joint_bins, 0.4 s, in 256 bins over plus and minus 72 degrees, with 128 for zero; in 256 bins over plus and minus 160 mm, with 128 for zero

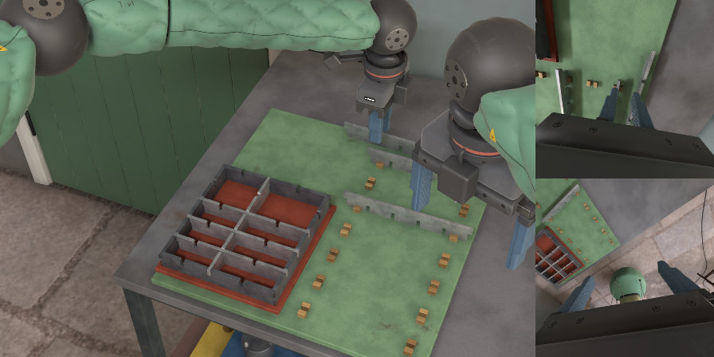R joints 108 40 -90 105 -74 98 -114, 730 -123 1069, 0 0 -100, 0 -100 0, 110. L joints 101 25 -117 60 110 -76 139, 1015 218 817, -1 0 -100, 95 30 -1, 25. Torso joints 520. Camera 212 -398 1708, 47 53 -70, 71 -70 -5

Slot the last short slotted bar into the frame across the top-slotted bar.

128 128 128 128 128 128 128 255 124 122 129 115 130 126 122 57 129
